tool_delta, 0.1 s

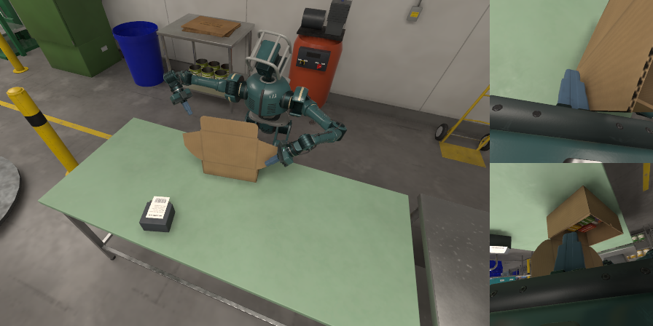R -289 815 1122, 46 76 -46, 71 0 70, 0. L 130 861 789, -77 64 -4, -6 0 100, 0. Base. Camera 1857, 2 74 68, 100 -2 0

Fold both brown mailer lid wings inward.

R500500500500500500501 L493485482500497501540 B500500500
